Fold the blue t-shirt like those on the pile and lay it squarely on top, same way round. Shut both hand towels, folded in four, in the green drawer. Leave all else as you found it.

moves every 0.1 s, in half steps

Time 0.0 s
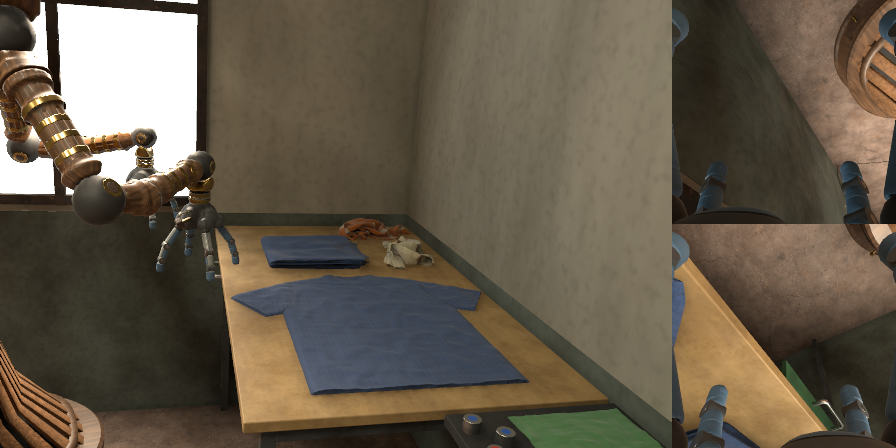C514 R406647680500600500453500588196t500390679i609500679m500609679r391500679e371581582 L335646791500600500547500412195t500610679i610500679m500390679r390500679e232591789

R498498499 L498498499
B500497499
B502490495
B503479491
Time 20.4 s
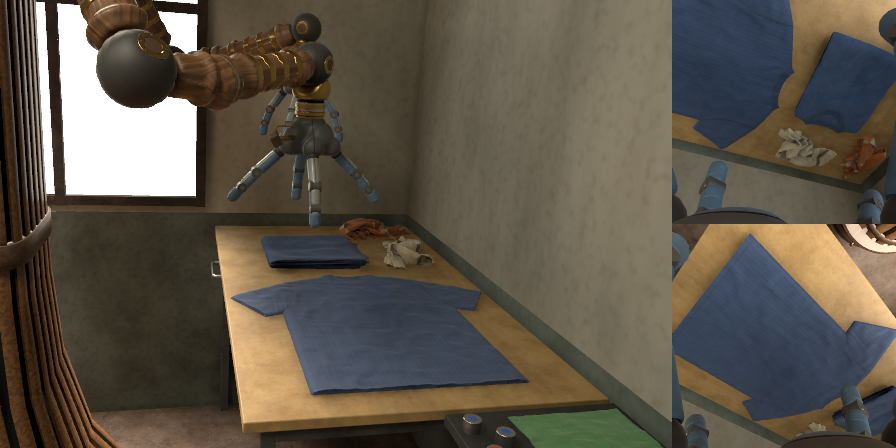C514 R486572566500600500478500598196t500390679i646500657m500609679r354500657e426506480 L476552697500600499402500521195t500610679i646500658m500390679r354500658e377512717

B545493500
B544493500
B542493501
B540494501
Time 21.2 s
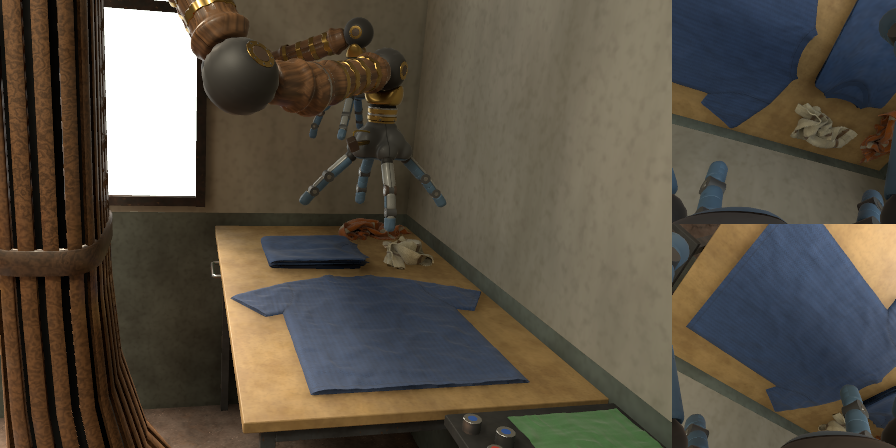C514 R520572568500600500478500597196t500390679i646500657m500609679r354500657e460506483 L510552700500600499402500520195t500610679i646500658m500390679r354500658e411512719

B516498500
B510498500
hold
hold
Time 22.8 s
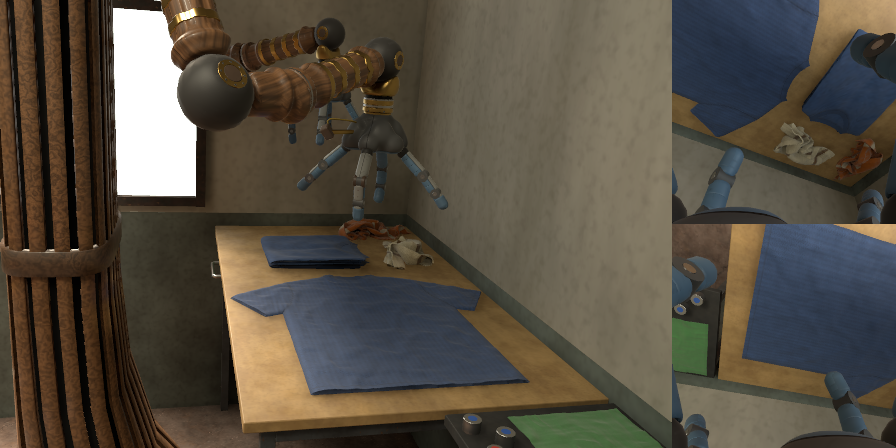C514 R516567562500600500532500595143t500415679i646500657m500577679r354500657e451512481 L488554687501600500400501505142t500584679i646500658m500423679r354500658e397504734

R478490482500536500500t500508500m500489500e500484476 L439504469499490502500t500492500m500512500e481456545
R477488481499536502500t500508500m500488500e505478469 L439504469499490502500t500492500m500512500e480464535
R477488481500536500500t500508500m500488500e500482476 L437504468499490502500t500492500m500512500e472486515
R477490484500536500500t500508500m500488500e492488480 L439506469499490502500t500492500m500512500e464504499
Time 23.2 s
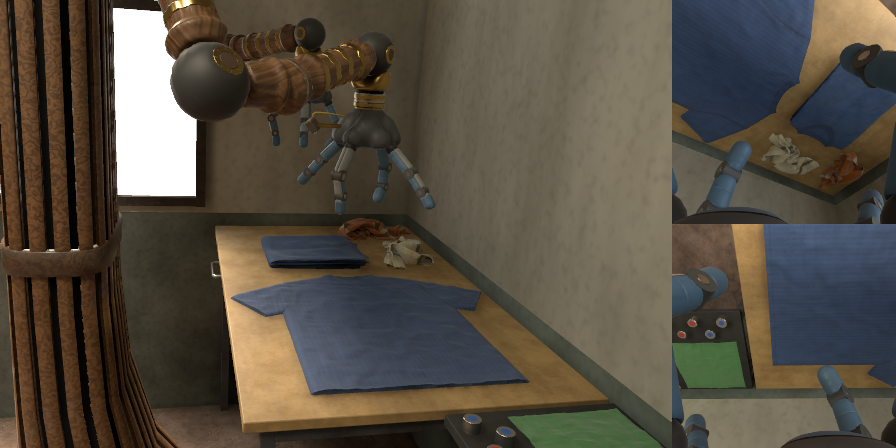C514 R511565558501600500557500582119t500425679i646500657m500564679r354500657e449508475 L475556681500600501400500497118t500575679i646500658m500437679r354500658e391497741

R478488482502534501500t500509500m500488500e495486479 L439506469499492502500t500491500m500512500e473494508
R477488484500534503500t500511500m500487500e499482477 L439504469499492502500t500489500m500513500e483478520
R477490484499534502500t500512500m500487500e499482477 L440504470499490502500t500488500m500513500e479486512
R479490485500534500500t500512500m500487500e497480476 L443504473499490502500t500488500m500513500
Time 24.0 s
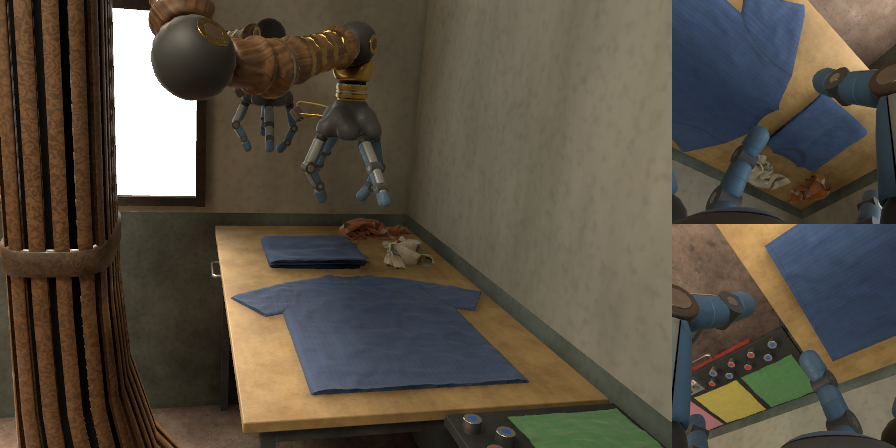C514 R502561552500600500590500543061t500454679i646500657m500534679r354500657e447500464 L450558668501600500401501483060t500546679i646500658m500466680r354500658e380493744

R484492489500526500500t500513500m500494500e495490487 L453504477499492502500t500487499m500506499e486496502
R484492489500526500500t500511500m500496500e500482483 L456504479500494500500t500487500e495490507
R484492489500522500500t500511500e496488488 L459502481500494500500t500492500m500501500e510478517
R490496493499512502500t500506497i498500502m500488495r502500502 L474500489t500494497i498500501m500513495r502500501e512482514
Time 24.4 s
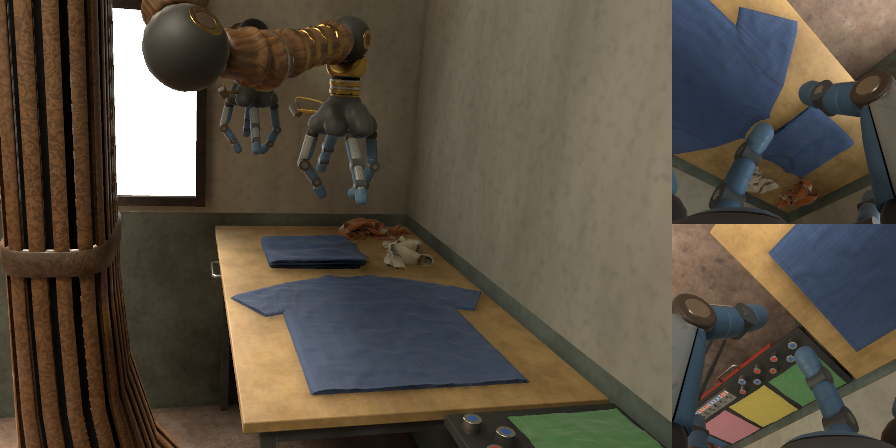C514 R499559549501600500597499524041t500468679i646500657m500528679r354500657e445497461 L441559664501600501403501477039t500531679i646500658m500472679r354500658e379490747

Rt500501500i501500500m500499500r500500501 L491500496t500498500i500500499m500501500r500500499
R497498500500500500500t500502499i500500501m500496498 Lt500494498i499500501m500507497r501500501
Rt500512496i496500503m500486493r505500504 Lt500486494i495500504m500516491r505500504
Rt500500501i500500499m500503501r500500499 Lt500501501i501500500m500496502r499500500
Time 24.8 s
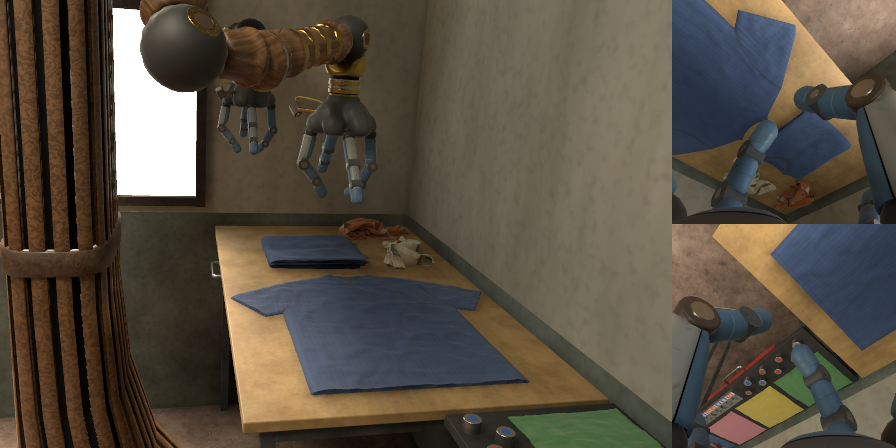C514 R499559549500600499597500523028t500474677i644500659m500521676r355500658e445498461 L440559663500600500403500477023t500523676i645500659m500481675r355500659e379489747

Rt500500501i501500499m500499500r500500499 Lt500500501i499500500m500501500r501500500
Rt500495503i503500498m500511505r497500497 Lt500507505i504500497m500487507r496500497
Rr498500499 Lm500493503
Rr500500501 Li505500496r495500496
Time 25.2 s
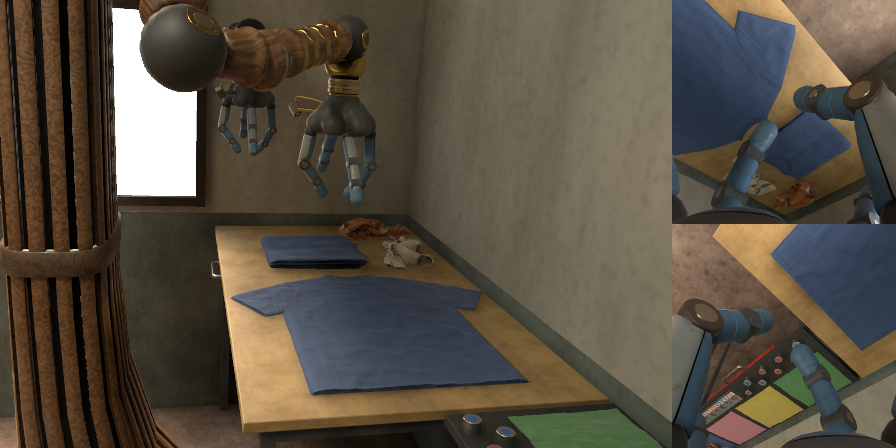C514 R499559549500600499597500523033t500473678i647500657m500525678r354500657e445498461 L440559663500600500403500477031t500526679i643500660m500475678r357500660e379489747

Rr499500500 Lt500501500
Li502500498r498500498
R496498499
R496500499r501500500 L497502500
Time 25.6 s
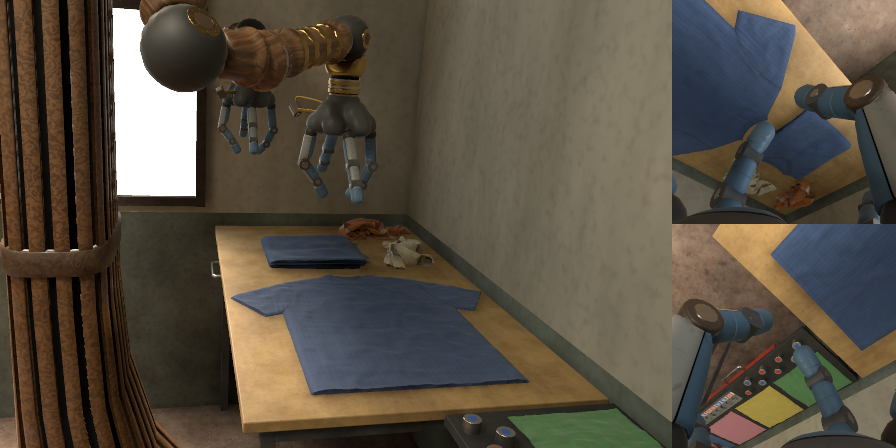C514 R499559549500600499597500523035t500473679i646500658m500527679r353500657e444497461 L440559663500600500403500477034t500527679i646500657m500473679r354500657e379489747

R498506499e502506501 L497506500e503508500
R498512499e502516501 L497512500e503516500
R497520500r495500496e502524501 L498520499e503524500
R497528500r495500496e502530501 L498528499e503530500
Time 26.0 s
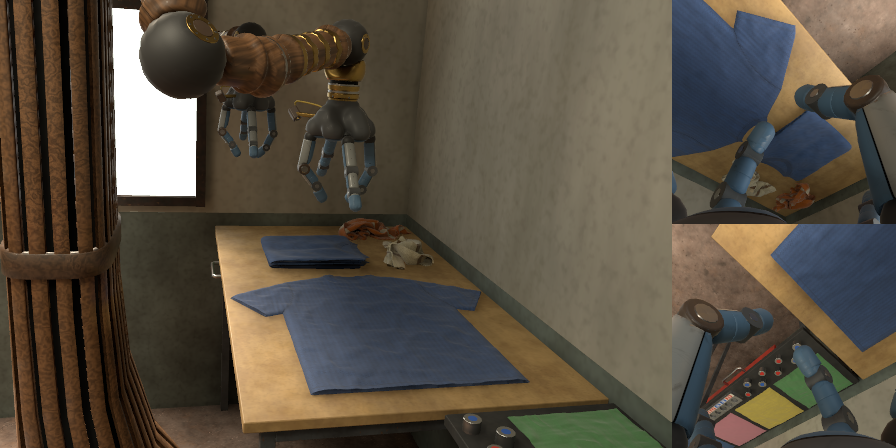C514 R499562549500600500597500523035t500473679i646500658m500527679r359500662e444500461 L440562663500600500403500477034t500527679i646500657m500473679r354500657e379492747

R498534499e502536501 L498536499e503538500
R498540499e502542501 L497540500e501542498
R497546500e499544502 L496546499e501544498
R497550500e499544502 L496550499e501544498
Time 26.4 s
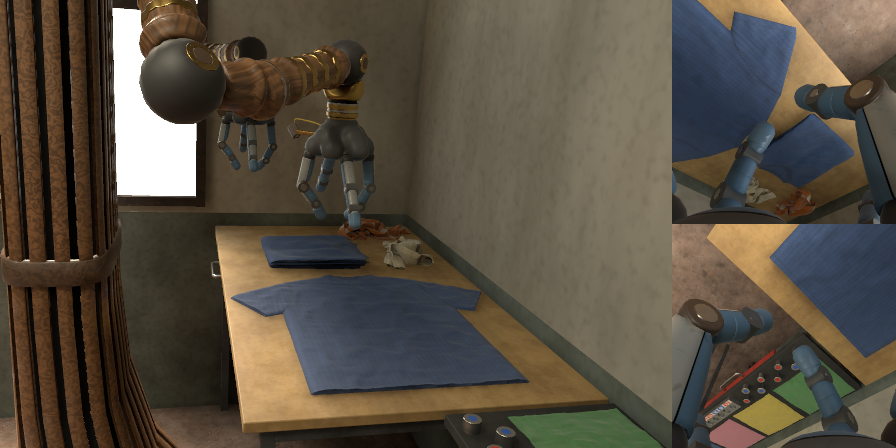C514 R499571549500600500597500523035t500473679i646500658m500527679r354500658e444509461 L440571663500600500403500477034t500527679i646500657m500473679r354500657e379501747

R497546498e500542500 L497548500e501544498
R497544498e500542500 L498544499e501544498
R497542500e502542501 L498540499e503542500
R497540500e502542501 L497540500e503542500
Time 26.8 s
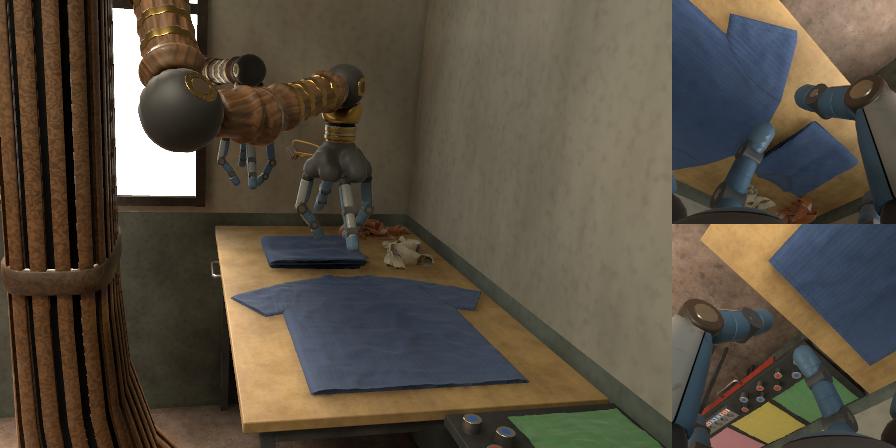C514 R499582549500600500597500523035t500473679i646500658m500527679r354500657e444518461 L440582663500600500403500477034t500527679i646500657m500473679r354500657e379510747

R498540499e502542501 L497540500e503542500
R498540499e502542501 L498542499e501542498
R498538499e502540501 L498538499e501542498
R497538500e502540501 L496536499e503540500
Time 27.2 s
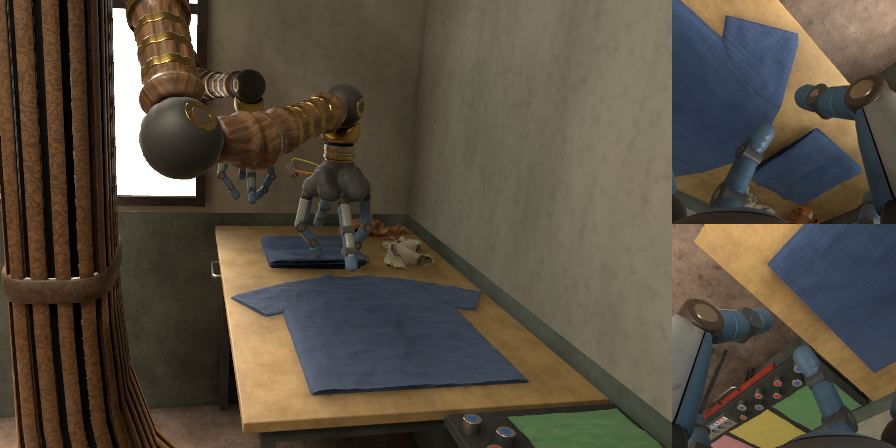C514 R499590549500600499597500523035t500473679i646500658m500527679r354500657e444528461 L441590663500600500403500477034t500527679i646500657m500473679r354500657e379519747

R497536500e502540501 L496536499e503540500
R497536500e502540501 L497538500e503540500
R498540499e502540501 L498542499e503542500
R498542499e502540501 L498540499e503542500
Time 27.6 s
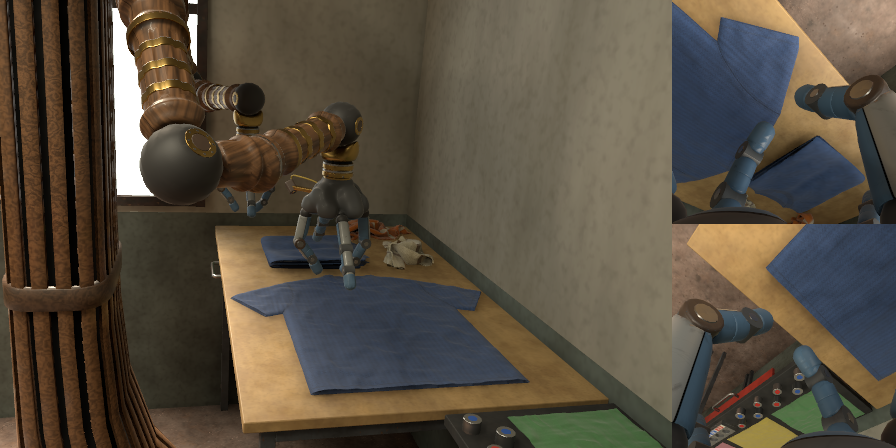C514 R499598549500600500597500523035t500473679i646500658m500527679r354500657e444536461 L440598663500600500403500477034t500527679i646500657m500473679r354500657e379528747

R498538499e502540501 L498538499e501542498
R498536499e502540501 L497536500e501540498
R497536500e502540501 L497538500e503540500
R497540500e502540501 L497540500e503540500
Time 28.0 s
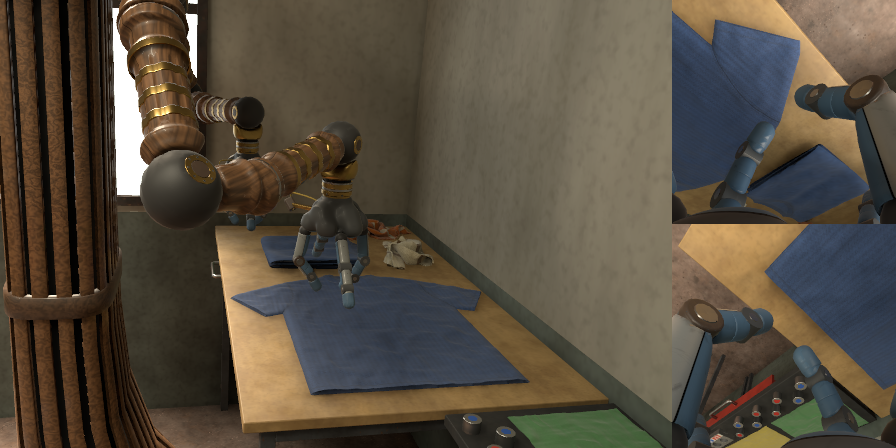C514 R499608549500600500597500523035t500473679i646500658m500527679r354500657e444545461 L440608663500600500403500477034t500527679i646500657m500473679r354500657e379537747

R497540500e502540501 L498540499e503542500
R498538499e502540501 L498538499e503542500
R498538499e502540501 L498538499e503542500
R498540499e500542500 L497540500e500542500
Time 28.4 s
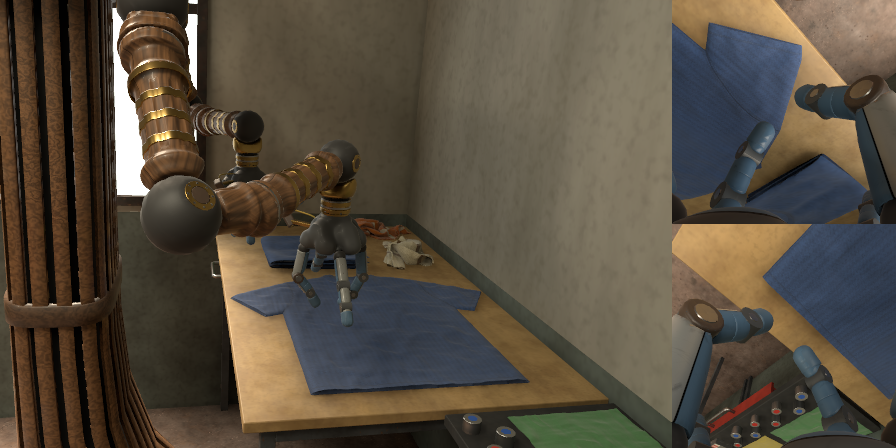C514 R499617549500600499597500523035t500473679i646500658m500527679r354500657e444554461 L440617663500600500403500477034t500527679i646500657m500473679r354500657e379546747

R497542500e502542501 L497542500e500542500
R497540500e502542501 L497540500e503542500
R498540499e502542501 L498540499e503542500
R498538499e502542501 L498540499e503542500
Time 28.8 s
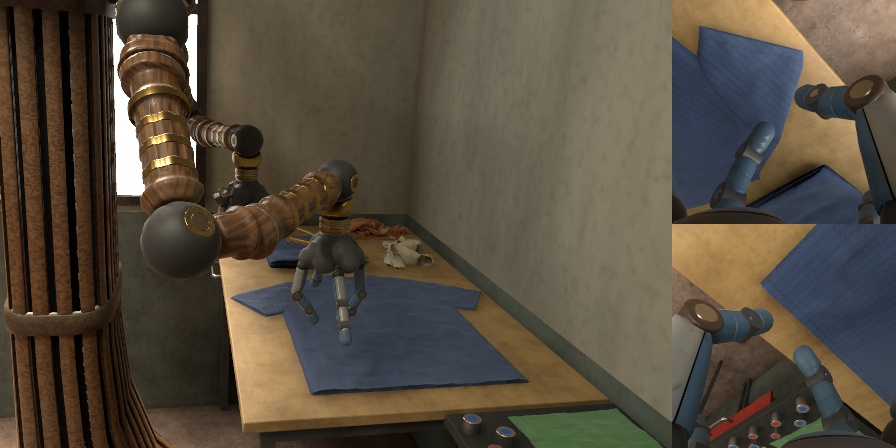C514 R499626549500600499597500523035t500473679i646500658m500527679r354500657e444563461 L440626663500600500403500477034t500527679i646500657m500473679r354500657e379555747

R498540499e502542501 L498542499e501542498
R497540500e502540501 L497540500e501542498
R497538500e502540501 L497538500e501542498
R498540499e502540501 L499538502e503542500
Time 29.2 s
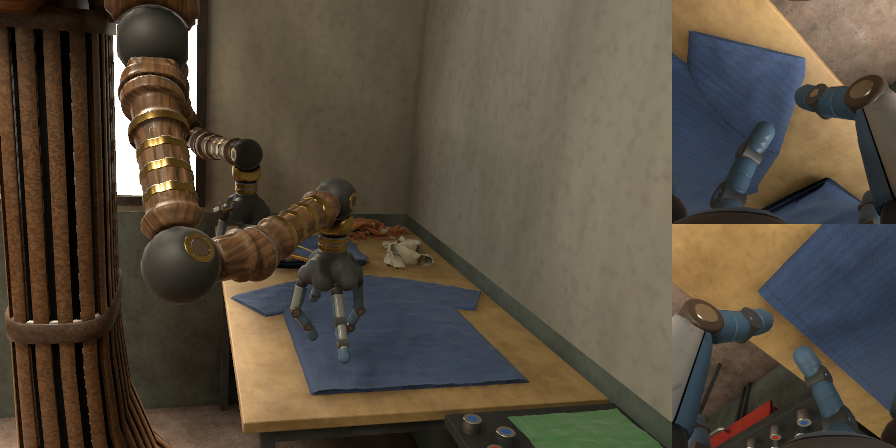C514 R499635549500600499597500523035t500473679i646500658m500527679r354500657e444572461 L440635663500600500403500477034t500527679i646500657m500473679r354500657e379564747

R498538499e502542501 L500538500e503542500
R498532499e502540501 L498534499e503542500
R497526500e504538501 L498526499e503538500
R497518500e504526501 L497518500e503528500
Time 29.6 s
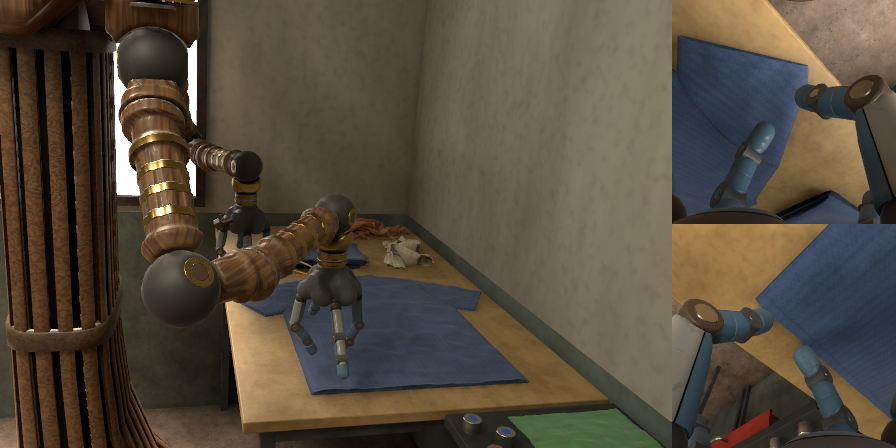C514 R499643549500600499597500523035t500473679i646500658m500527679r354500657e444581461 L440643663500600500403500477034t500527679i646500657m500473679r354500657e379573747

R500510500e502514501 L497512500e503514500
R500504500e502504501
R497502500e502500501
hold
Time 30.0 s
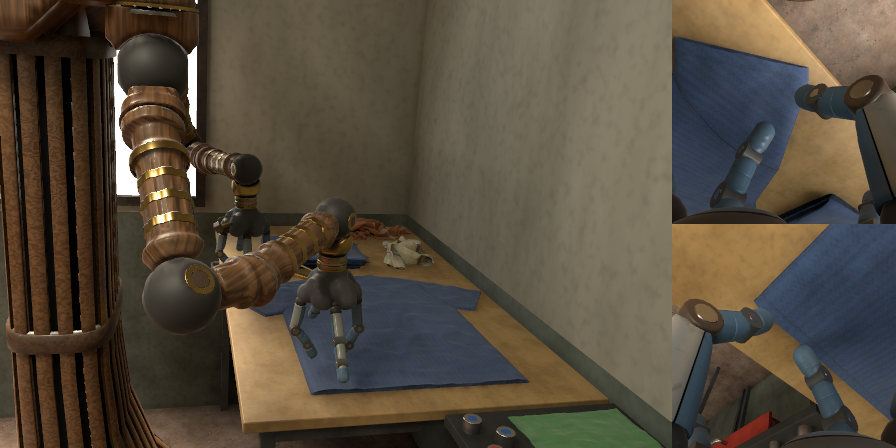C514 R499644549500600499597500523035t500473679i646500658m500527679r354500657e444582461 L440644663500600500403500477034t500527679i646500657m500473679r354500657e379574747

hold
R498502499 L498502499
R498518499 L499518502
R498536499 L500536503
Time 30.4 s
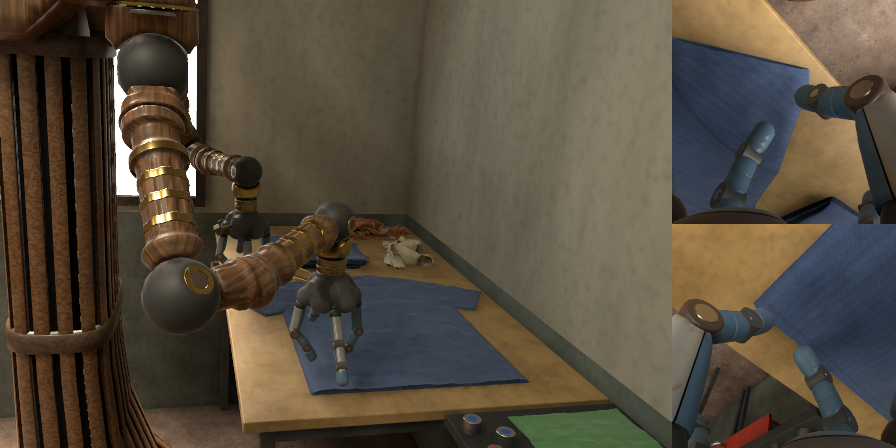C514 R499647549500600500597500523035t500473679i646500658m500527679r354500657e444583461 L440647663500600500403500477034t500527679i646500657m500473679r354500657e379574747

R498548499502502501500 L499546504
R498550499 L499550504
R497548498 L498548503
R496542499 L498542503500500500500
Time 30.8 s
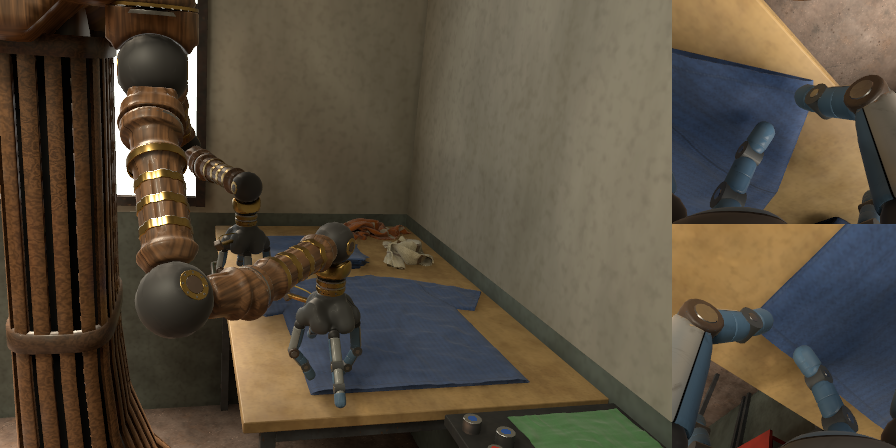C514 R499656549499600500598501522035t500473679i646500658m500527679r354500657e442585462 L441656664500600500403500477034t500527679i646500657m500473679r354500657e378575746

R497524500 L499524502
hold
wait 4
R500500500 L500500500
hold
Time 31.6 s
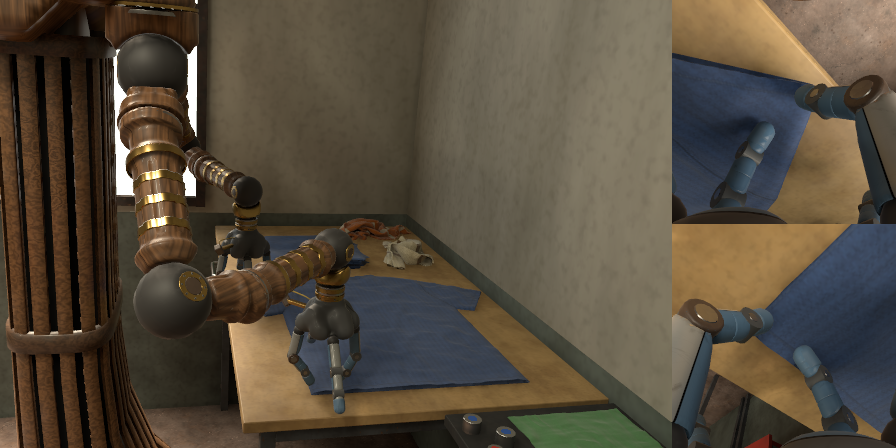C514 R499659549499600500598500522035t500473679i646500658m500527679r354500657e441585462 L441659664500600500403500477034t500527679i646500657m500473679r354500657e378576746

L499500502
hold
hold
L498500499
R500500500 L498502499
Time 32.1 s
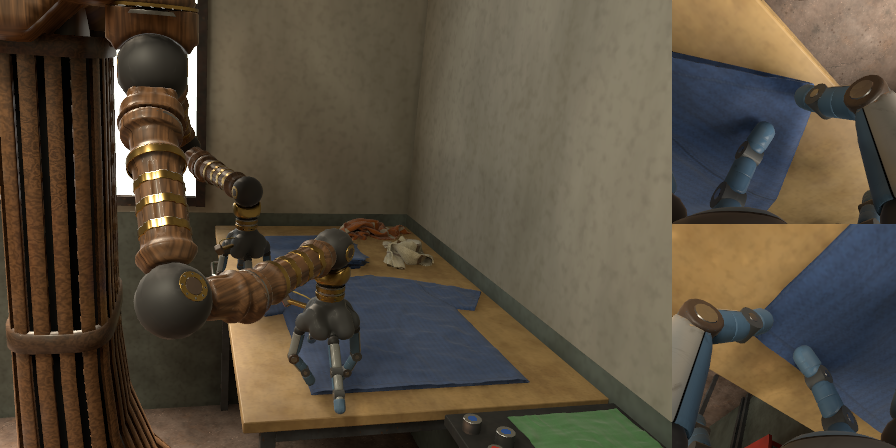C514 R499660549499600500598500522035t500473679i646500658m500527679r354500657e441585462 L441660665500600500403500477034t500527679i646500657m500473679r354500657e378576746

R500502500
R498502499 L498502499
hold
R498500499 L498502499
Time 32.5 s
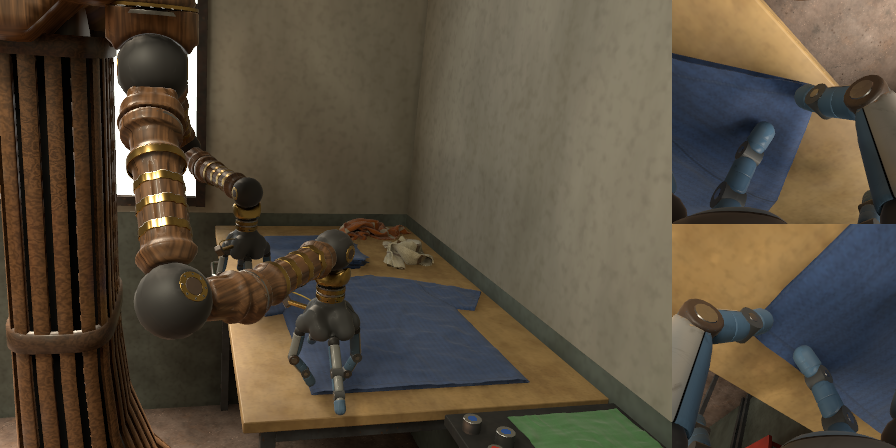C514 R499660549499600500598500522035t500473679i646500658m500527679r354500657e441585462 L441660665500600500403500477034t500527679i646500657m500473679r354500657e378576746

hold
R498502499 L499502502
L499504502
hold
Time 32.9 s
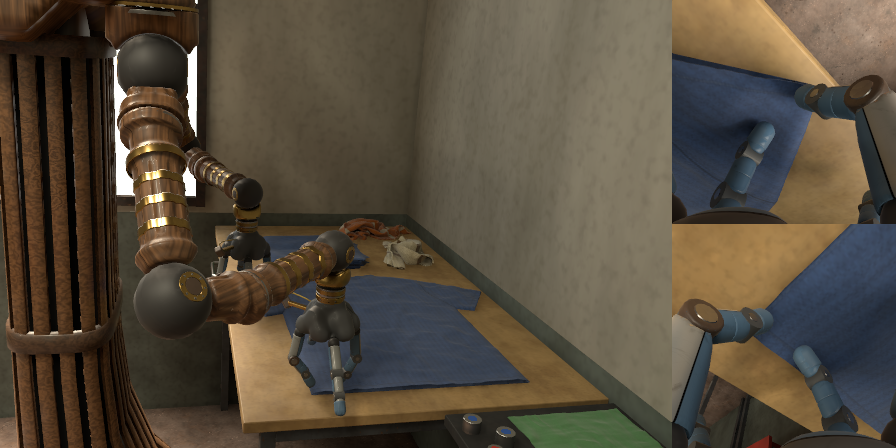C514 R499660548499600500598500522035t500473679i646500658m500527679r354500657e441585462 L441661665500600500403500477034t500527679i646500657m500473679r354500657e378576746

R497500500
R497502500 L498500499
L498502499
hold
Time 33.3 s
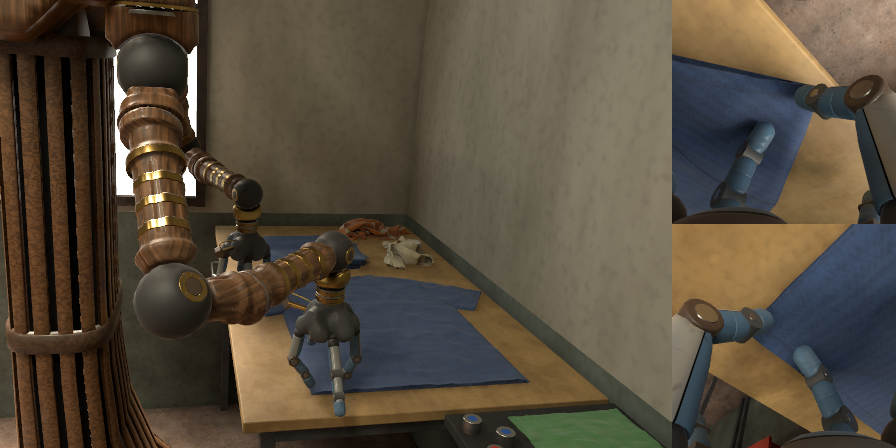C514 R499661549499600500598500522035t500473679i646500658m500527679r354500657e441585462 L441661665500600500403500477034t500527679i646500657m500473679r354500657e378576746

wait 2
R498500499
R500502500 L497502500
hold
R497502500
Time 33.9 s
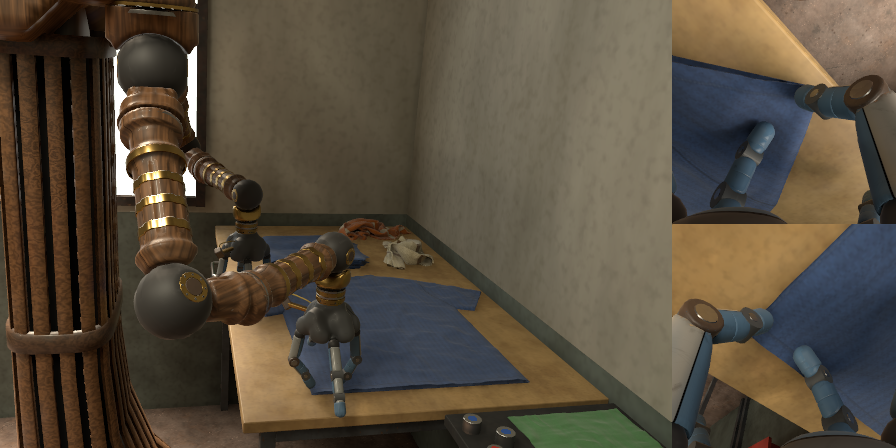C514 R499661549499600500598500522035t500473679i646500658m500527679r354500657e441585462 L441662665500600500403500477034t500527679i646500657m500473679r354500657e378576746

L498502499
R498502499
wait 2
R497502500 L498504499
hold
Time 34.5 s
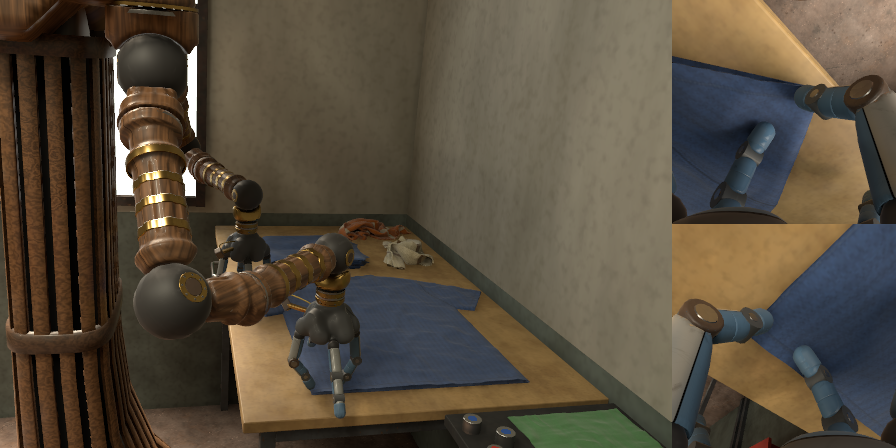C514 R499662549500600500598500522034t500473679i646500658m500527678r354500657e441586462 L441662665500600500403500477034t500527678i646500657m500473678r354500657e378576746

R498502499 L497502500t500501501m500499501
Rm500501501
hold
Rm500502501
Lt500502501
hold
R497504500
Rt500500501
R498502499m500503502 Lm500498501
hold
hold
Lt500503501
Rt500499500
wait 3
Rt500505500m500496501 L500504500t500496500m500505500
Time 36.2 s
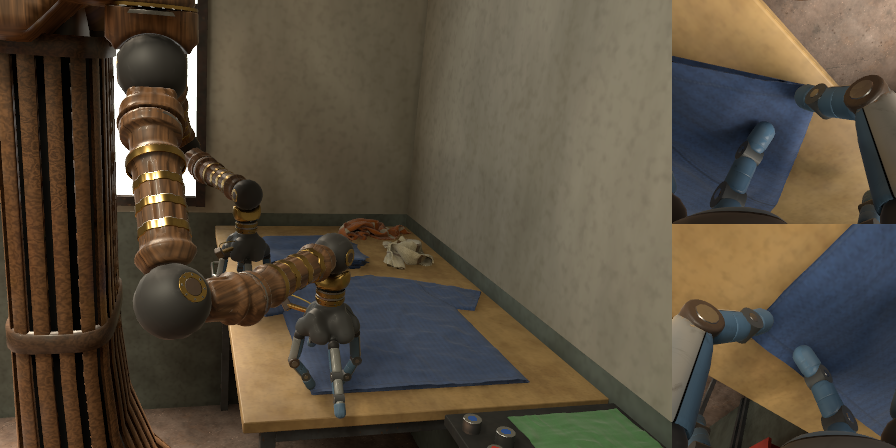C514 R499662549500600500598500522034t500473679i646500658m500526679r354500657e441586462 L441662665500600500403500477034t500527679i646500657m500473679r354500657e378576746

R502502501 L502504501t500495500
R504502501t500505500m500495500 L504502501m500505500
Rt500506500m500494500 L504502501t500495500m500505500
R502502501t500505500m500495500 L504504501t500496500m500505500
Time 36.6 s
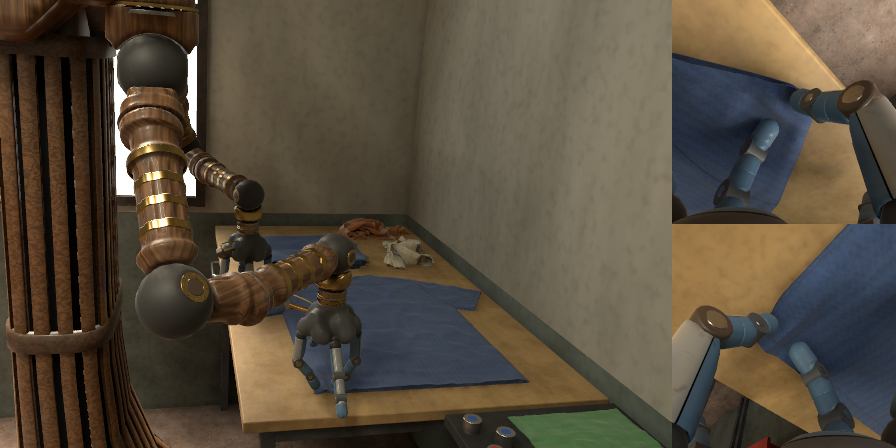C514 R500662549500600500598500522020t500480679i646500658m500520679r354500657e441586463 L442662665500600500403500477022t500521679i646500657m500479679r354500657e379576746

R504502501t500505500m500495500 L503504502t500496500m500505500
R504504501t500506500m500495500 L503502502t500496500m500505500
R504504501t500505500m500495500 L504502501t500496500m500504500
R504504501t500505500m500496500 L504504501t500496500m500505500
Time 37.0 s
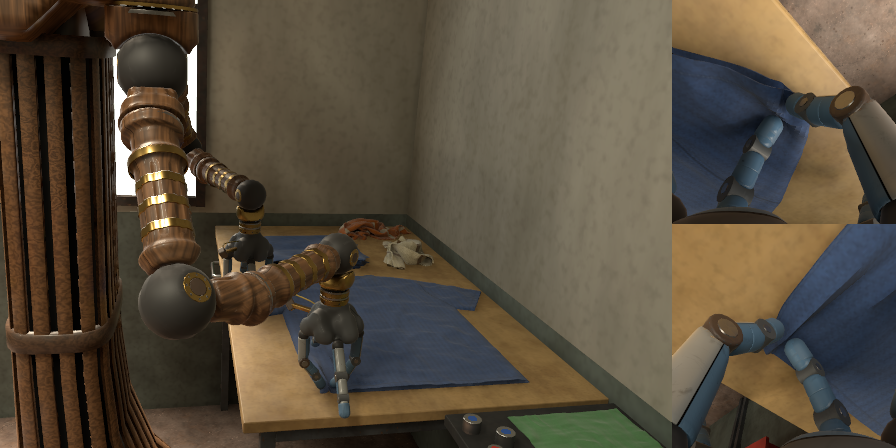C514 R501662549500600500598500522007t500487679i646500658m500514678r354500657e442586463 L443662665500600500403500477011t500515678i646500657m500485678r354500657e379577746

R504502501t500505500m500496500 L504504501t500496500m500504500
R504502501t500505500m500496500 L504504501t500496501m500504501
R504504501t500505500m500496501 Lt500496501m500504501
Rt500500499m500496500 L502504501t500496501m500504501
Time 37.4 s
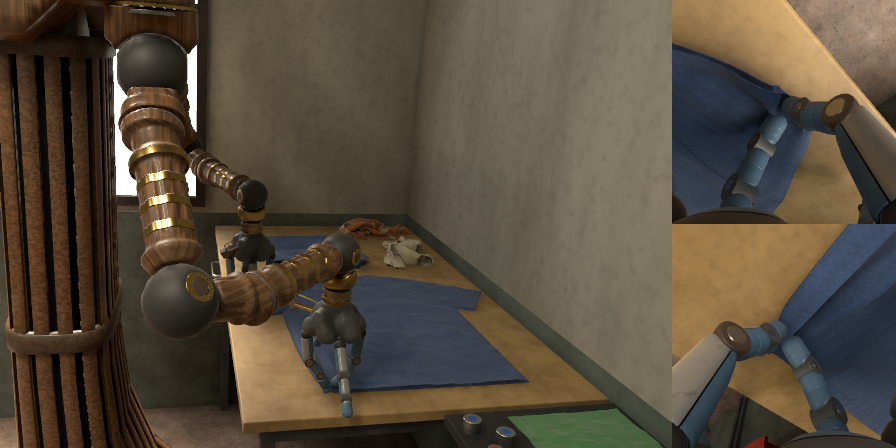C514 R502662549499600500597501522001t500490680i646500658m500511680r354500657e443586464 L444662665500600500403500477001t500510679i646500657m500490679r354500657e380577745

Rt500502499m500498500 Lt500495500m500506501
Rt500515492i498500501m500482489r502500502 Lt500494496i499500501m500508495r501500501
R500504500t500527483i495500504m500468475r506500505 L500506500t500480488i495500505m500527482r505500505
Rt500535475i492500507m500457462r508500507 L498506499t500468478i493500506m500541466r507500506
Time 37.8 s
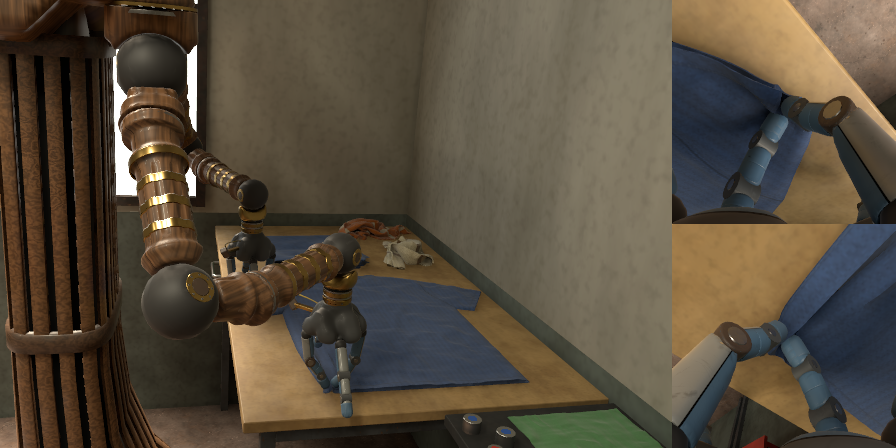C514 R502662549499600500597501522000t500491680i643500660m500510679r356500659e443586464 L445661665500600500403500477000t500510680i646500658m500491680r354500658e380577745

Ri492500506r508500506 Lt500465475i493500506m500546460r507500506
Ri492500506r508500506 Li490500508r510500508
Ri492500506r508500506 L500504500i493500505r507500505
Ri492500505r508500505 Li494500504r506500504
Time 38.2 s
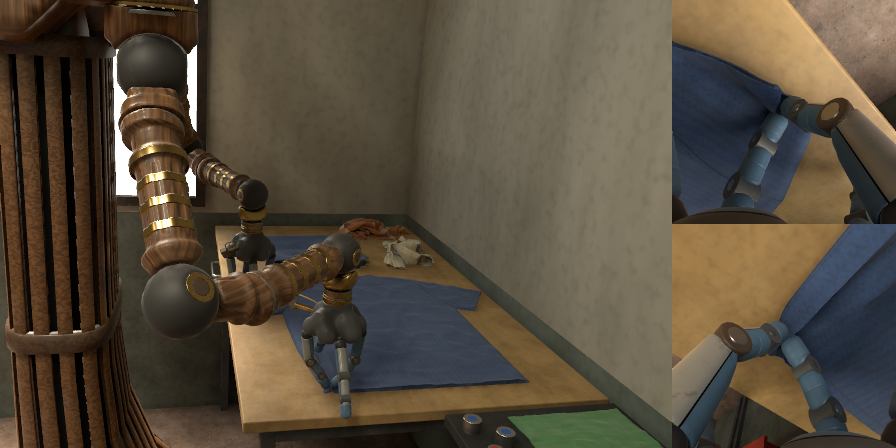C514 R502662549499600500597501522000t500491680i633500668m500510679r366500668e443586464 L445661665500600500403500477000t500509680i632500669m500491680r368500669e380577745

Ri492500505r508500505
Ri492500505r508500505 Li496500503r504500503
Ri492500505r508500505 Li495500503r505500503
Ri492500504r507500504
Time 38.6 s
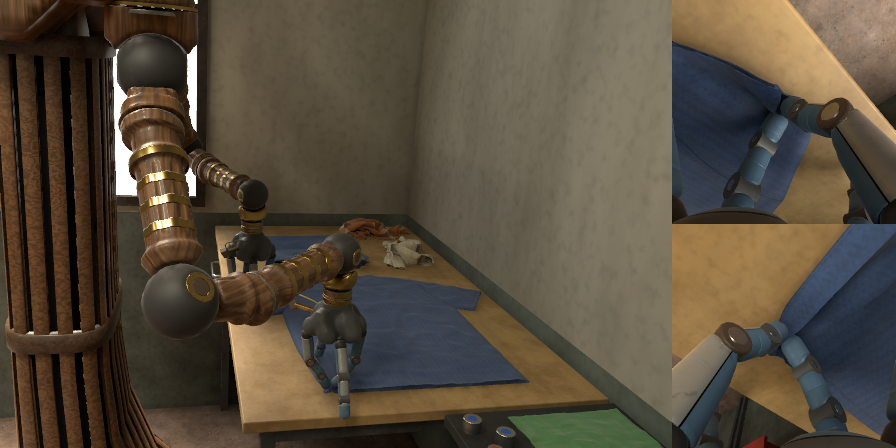C514 R502662549499600500597500522000t500491680i623500674m500510679r376500674e443586464 L445661665500600500403500477000t500509680i627500672m500491680r373500672e380577745

Ri495500502r504500502 Li499500500r501500500
Rr502500501 Li498500501r502500501
R500502500i496500501r502500501 L500496500i497500502r503500502
R500496500i496500502r502500501 L500480500499500502500i495500502r505500502
